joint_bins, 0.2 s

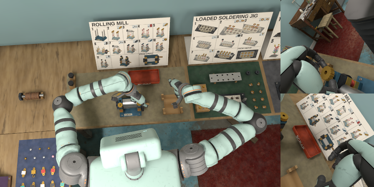R joints 50 83 -28 139 96 -88 75, 412 -219 210, -1 0 -100, 93 35 -1, 23, tips 13 15 90, 13 64 92, 5 37 62. L joints 76 32 -59 101 125 -86 -18, 378 -47 140, 0 -1 -100, 51 86 -1, 17, tips 15 -18 90, 14 -58 91, 6 -38 52. Torso joints 226. Base. Camera 19 -16 1364, 32 -3 -95, -8 -100 1

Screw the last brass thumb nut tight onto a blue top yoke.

128 128 128 128 128 128 128 72 128 128 128 128 128 128 128 128 128 125 136 130 137 130 128 129 48 128 127 128 128 128 128 128 129 131 128 128 128 128
